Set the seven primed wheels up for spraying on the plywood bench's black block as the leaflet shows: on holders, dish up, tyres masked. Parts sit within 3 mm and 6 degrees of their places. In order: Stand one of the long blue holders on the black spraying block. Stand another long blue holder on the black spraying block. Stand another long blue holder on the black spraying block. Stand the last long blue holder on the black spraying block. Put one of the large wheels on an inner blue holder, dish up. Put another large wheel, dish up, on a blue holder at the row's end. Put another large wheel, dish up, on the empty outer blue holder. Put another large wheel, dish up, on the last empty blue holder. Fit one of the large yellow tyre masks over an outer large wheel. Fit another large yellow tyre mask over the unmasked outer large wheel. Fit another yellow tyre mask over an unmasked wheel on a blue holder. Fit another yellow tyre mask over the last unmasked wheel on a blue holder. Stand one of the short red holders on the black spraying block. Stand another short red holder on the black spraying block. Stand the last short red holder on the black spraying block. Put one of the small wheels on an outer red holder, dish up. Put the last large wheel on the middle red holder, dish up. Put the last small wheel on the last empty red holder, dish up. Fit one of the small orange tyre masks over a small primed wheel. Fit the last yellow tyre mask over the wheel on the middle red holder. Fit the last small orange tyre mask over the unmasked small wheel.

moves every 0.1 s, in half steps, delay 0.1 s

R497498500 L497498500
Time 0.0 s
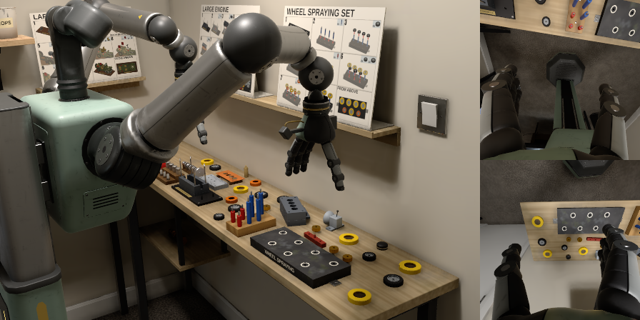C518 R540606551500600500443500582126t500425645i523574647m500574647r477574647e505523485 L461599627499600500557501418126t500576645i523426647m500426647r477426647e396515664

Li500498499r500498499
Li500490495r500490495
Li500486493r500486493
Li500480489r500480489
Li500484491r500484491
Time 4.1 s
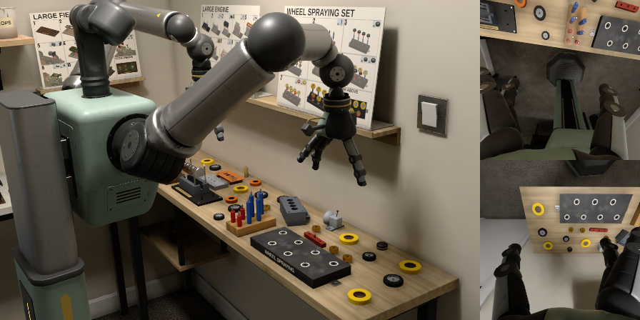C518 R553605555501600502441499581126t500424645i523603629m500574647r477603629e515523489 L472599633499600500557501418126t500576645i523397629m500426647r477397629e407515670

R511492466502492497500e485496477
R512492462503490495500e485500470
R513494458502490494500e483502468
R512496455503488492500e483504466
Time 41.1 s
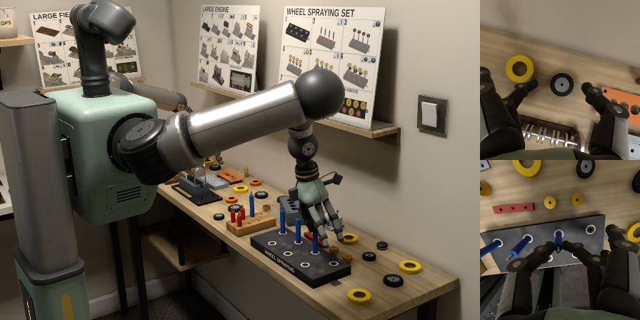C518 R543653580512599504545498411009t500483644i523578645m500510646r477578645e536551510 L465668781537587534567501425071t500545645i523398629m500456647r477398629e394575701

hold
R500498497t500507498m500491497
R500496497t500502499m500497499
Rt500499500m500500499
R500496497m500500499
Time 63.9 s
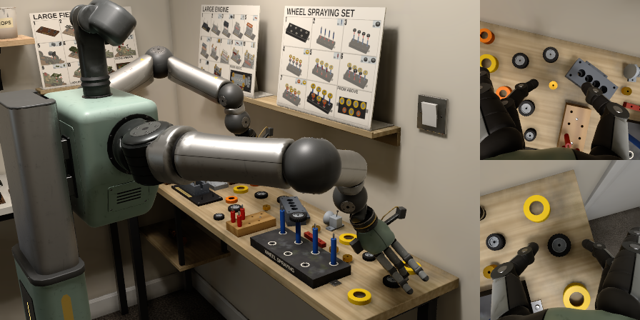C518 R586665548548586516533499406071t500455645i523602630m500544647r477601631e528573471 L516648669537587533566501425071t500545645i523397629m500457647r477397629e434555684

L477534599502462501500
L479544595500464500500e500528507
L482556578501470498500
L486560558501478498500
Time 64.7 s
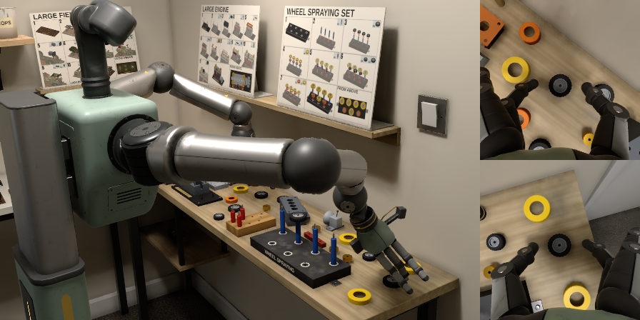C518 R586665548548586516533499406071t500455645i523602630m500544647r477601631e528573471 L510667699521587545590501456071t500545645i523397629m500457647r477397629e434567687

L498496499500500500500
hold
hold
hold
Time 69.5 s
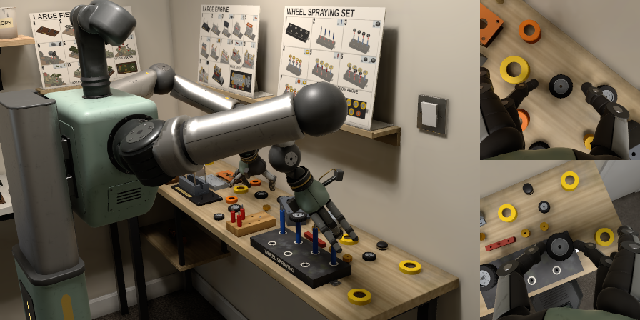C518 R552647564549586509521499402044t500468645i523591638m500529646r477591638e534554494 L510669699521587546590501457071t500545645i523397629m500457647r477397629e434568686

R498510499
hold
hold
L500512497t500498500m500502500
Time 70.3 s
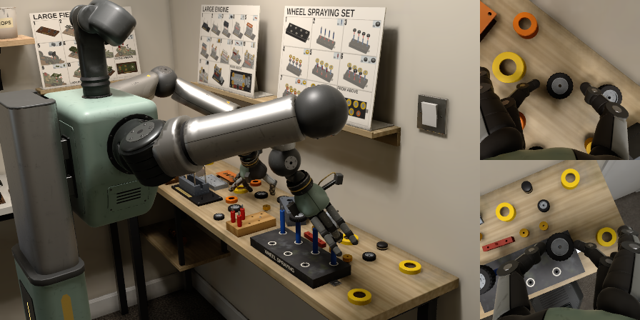C518 R552649564550586509521499402044t500468645i523591638m500529646r477591638e535556495 L510673699520587546590501457063t500542645i523397629m500461647r477397629e435570686

L498508499t500488500m500511500
Lt500497499i500501501m500505499r500501501
Lt500496499i500504504m500505499r500505504
Lt500495499i500505504m500506499r500506505
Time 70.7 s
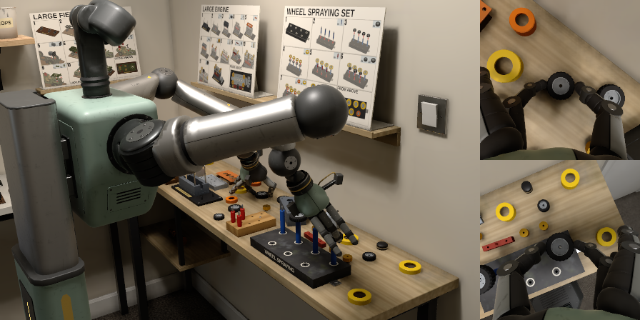C518 R552649564550586510521499402044t500468645i523591638m500529646r477591638e535556495 L510675698521586546590501457045t500533645i523397629m500471647r477397629e436571686

Li500506505r500506505
Rt500502500m500497500 Li500505504m500505499r500506505
Rt500501500m500499500 L496496499i500506504r500505504
R497498500t500499500m500501500 L496486499i500505504r500503502
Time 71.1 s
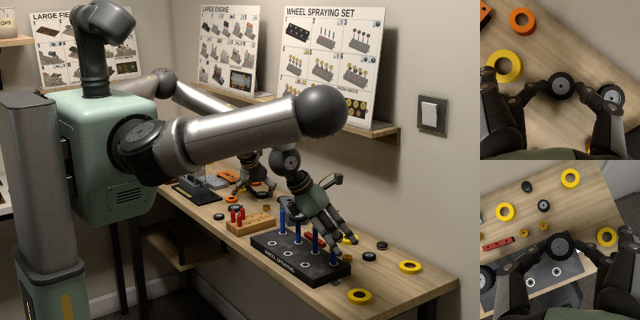C518 R552649564550586510521499402044t500468645i523591638m500529646r477591638e535556495 L510675698521586546590501457044t500533645i523403634m500472647r477404635e436571686

L499462492500506500500
R498496499t500499500m500501500 L499442477500512500500
R497492498t500498500m500501500 L498434454500522500500m500506499r500502501
R497486498t500496500m500503500 L501436432500530500500i500500499
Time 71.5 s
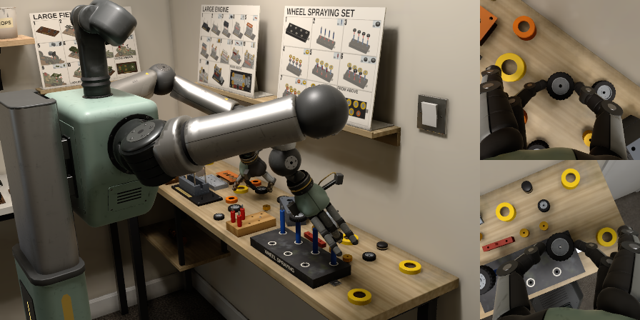C518 R552649564549586509521499402046t500467645i523591638m500531646r477591638e535556495 L510669697522587545589501454043t500532645i523408637m500471647r477407637e433567687

R497476500t500493500i500504497m500507500r500504497 L503444419500536500500
R498472499t500490500i500508495m500510500r500507495 L503458416502536501500e497466493
R501476498t500488500i500509493m500512500r500509493 L502466413500538500500i500501500
R500486493t500490500i500507494m500510500r500508494 L504470415500536500500
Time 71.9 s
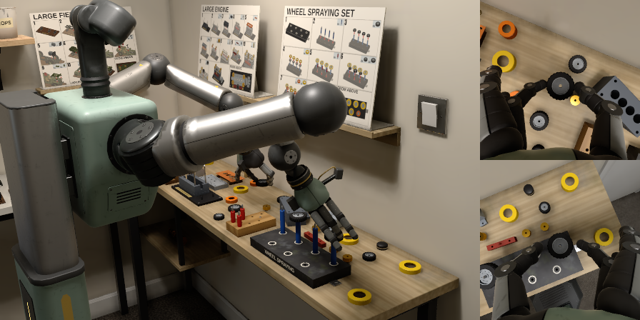C518 R552645564550586510521499402057t500462645i523594636m500537647r477594636e534554493 L511656680533586538574501432043t500532645i523408637m500471647r477409638e431559686

R506488475500496500500t500493500i500505496m500507500 L506474416499536502500
R513486453500490500500 L505478413499536502500
R520488431500486500500r500501499 L503480416500536500500
R522494417500482500500 L503480419500534500500
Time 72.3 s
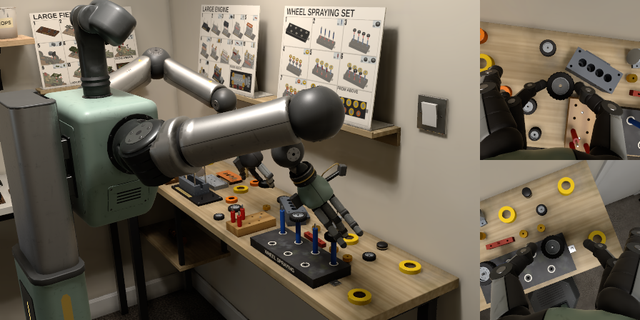C518 R554642559549586511524499403076t500452645i523602629m500546647r477602630e531556484 L513651661542587527552501415043t500532645i523410638m500471647r477409638e432555685

R521506415500482500500 L503482419500534500500
R520522419500482500500 L506482416500536500500e516488484
R519546435500484500500r500502498 L506484416500536500500e516486484
R514570449500486500500 L504484415498536499500e519492484
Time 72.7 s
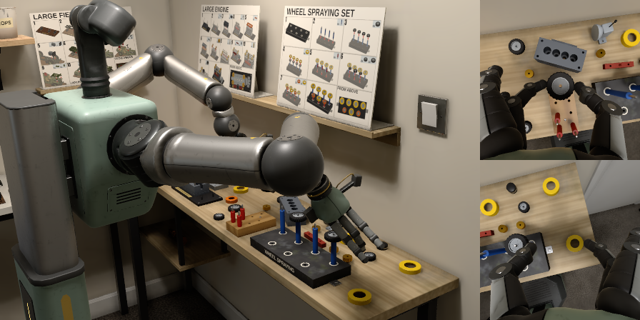C518 R558643543547586517535499407077t500452645i523602629m500547647r477601631e517571457 L514647645547587517531502405043t500532645i523410638m500471647r477409638e435552682

R507580466500490500500 L504486415498538499500e520496482
R503578478500494500500 L504490417500536500500
R500562490500496500500 L503496443500524500500
R498544496 L499500470499514502500
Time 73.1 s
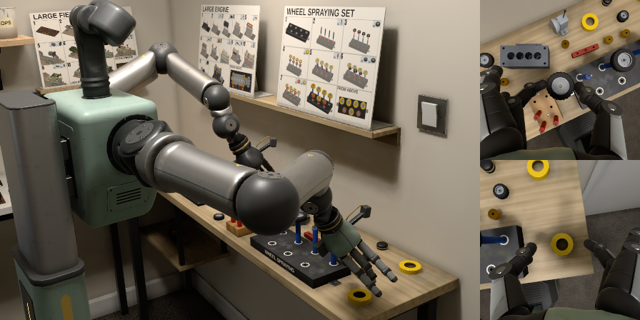C518 R562660533545587521544499410077t500452645i523602629m500547647r477601631e508581449 L516644624550586502501502400043t500532645i523410638m500471647r477409638e440551677

R497520500 L498502489
L498502496498502499500
R496498502r500503497 L497500500
hold
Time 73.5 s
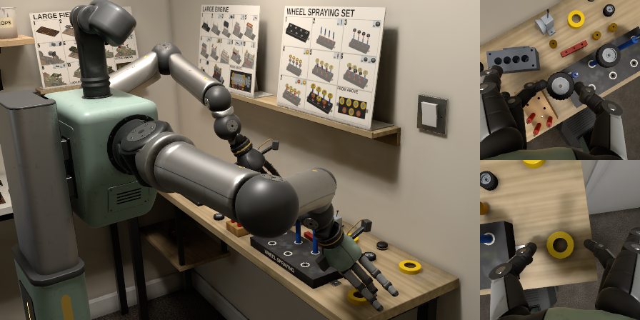C518 R562666532545587522545499411077t500452645i523602629m500547647r477601631e508581448 L517644619550587498495501400043t500532645i523410638m500471647r477409638e441551676

hold
hold
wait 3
L512500479
L525502461
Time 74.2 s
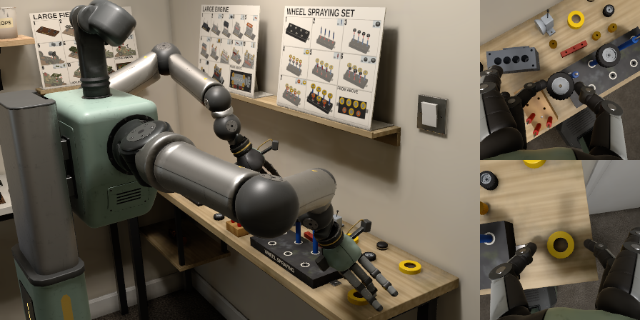C518 R562666533545587522545499411077t500452645i523602629m500547647r477601631e508581448 L517645620550587498495501400043t500532645i523410638m500471647r477409638e441551677

L524504458
L517502468
L508502486
L500506497
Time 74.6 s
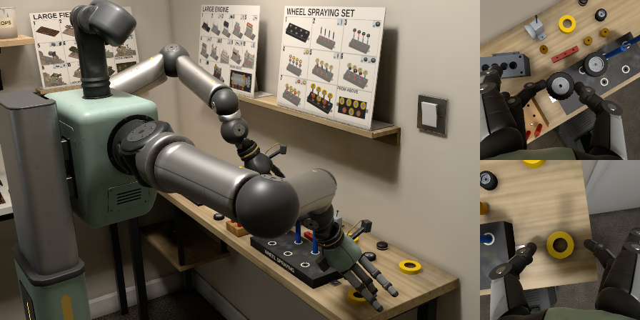C518 R562666532545587522545499411077t500452645i523602629m500547647r477601631e508581448 L522646612550587498495501400043t500532645i523410638m500471647r477409638e448552670

L496510502
L497510500
R498498499 L497512500
L497512500
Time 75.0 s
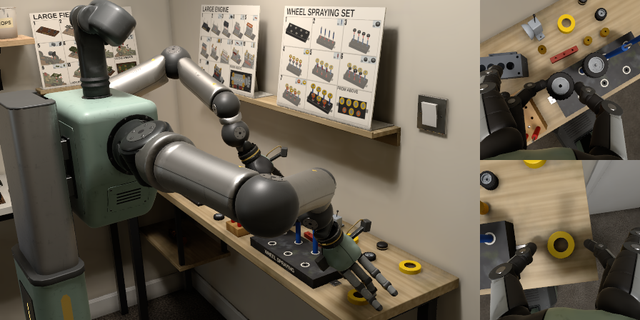C518 R562666533545587522545499411077t500452645i523602629m500547647r477601631e508581449 L522648611550587498495501400043t500532645i523410638m500471647r477409638e449554670

L497512500
L497510500
L497506500
hold
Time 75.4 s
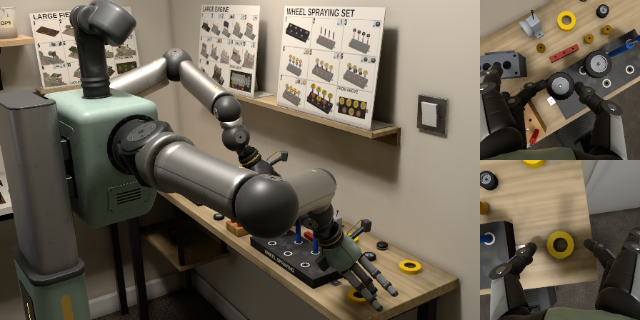C518 R562666532545587522545499411077t500452645i523602629m500547647r477601631e507581448 L522650611550587498495501400043t500532645i523410638m500471647r477409638e450555670

hold
L497500500t500498500m500503500
L497498500t500501500m500501500
Lm500499500
L496496502t500501500
L497492500t500501500m500499500
L497486500t500502500m500499500
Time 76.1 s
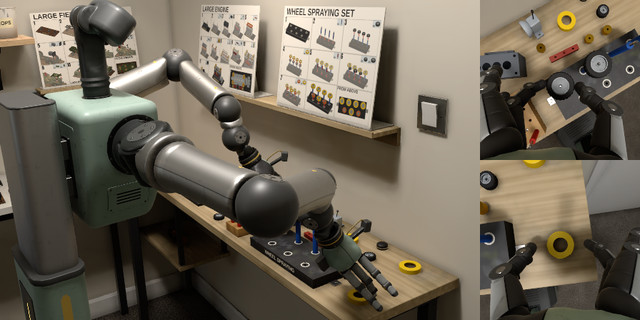C518 R562666532545587522545499411077t500452645i523602629m500547647r477601631e508581448 L522650611550587498495501400046t500533645i523410638m500470647r477409638e450555670

L497478500t500505500i500499500m500495500r500499500
L497472500t500508500i500494496m500491500r500494496
L498474503500498500500t500511500i500491494m500488500r500492494
L498480510500494500500m500490500r500492493
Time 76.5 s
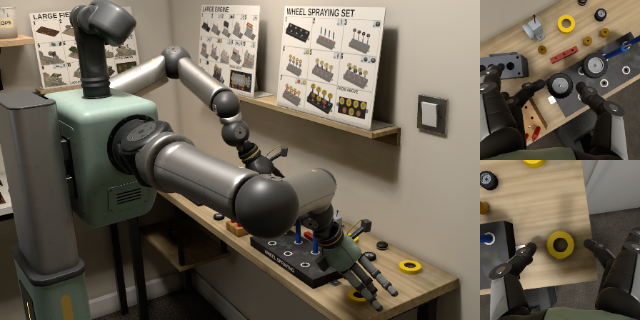C518 R562666532545587522545499411077t500452645i523602629m500547647r477601631e507581448 L522647611550587498495501400050t500536645i523409637m500467647r477408638e449553670

L499482529500488500500i500494495r500493494
L501486547500480500500i500496497
L504494564500470500500i500497497
L505500579500464500500i500498498
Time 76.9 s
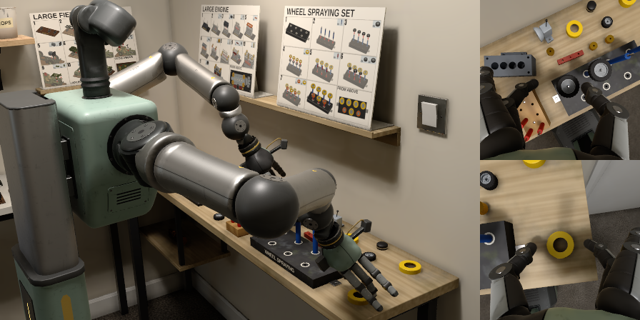C518 R562666532545587522545499411077t500452645i523602629m500547647r477601631e507581448 L523643617550587503503501400071t500545645i523400631m500457647r477399630e447551671

L506506582500464500500i500499499
L505508579500464500500e495504507
L505510579501464498500e498504503
L505510579501464498500
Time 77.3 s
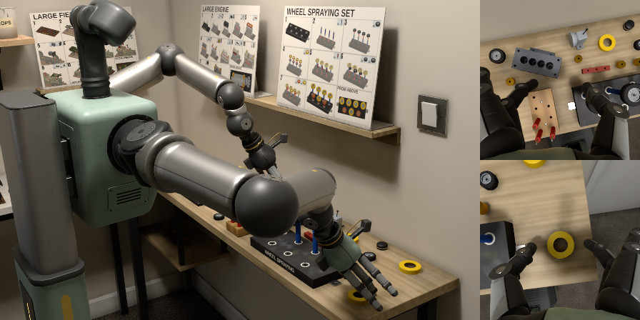C518 R562666533545587522545499411077t500452645i523602629m500547647r477601631e507581448 L524644635547587516530501405071t500545645i523397629m500456647r477398630e444551674

L505512577500466500500
L504514574500466500500
L505516577500464500500
L505516579501464498500
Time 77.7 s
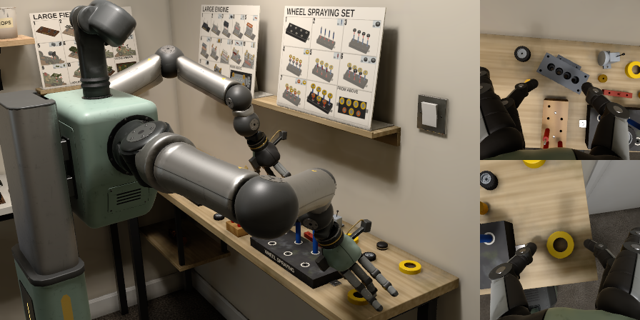C518 R562666532545587522545499411077t500452645i523602629m500547647r477601631e507581448 L526647652541587527554501416071t500545645i523397629m500456647r477398630e444554675

L505522579501464498500
L506526578500464500500
L506532578500464500500
L507540576501464498500
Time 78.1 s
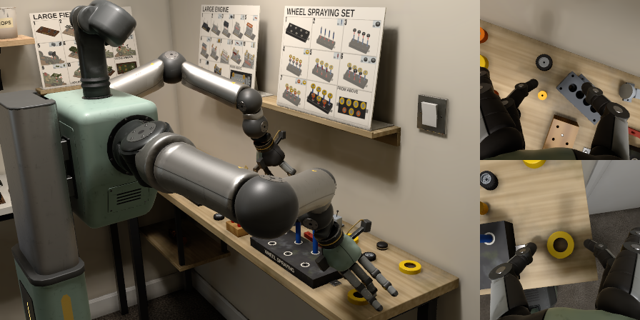C518 R562666532545587522545499411077t500452645i523602629m500547647r477601631e507581448 L527652669532587538575501433071t500545645i523397629m500456647r477398630e445558675

L504550564501468498500
L503556551500474500500
L501550533500482500500
L500536514501492498500
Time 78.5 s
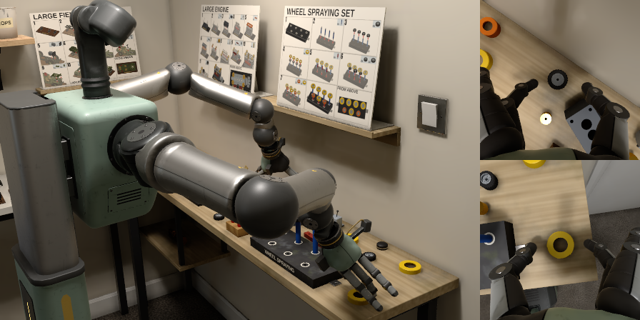C518 R562666532545587522545499411077t500452645i523602629m500547647r477601631e507581448 L529663683522587544588501453071t500545645i523397629m500456647r477398630e450567673

L498518503
hold
L496498499500500500500
hold
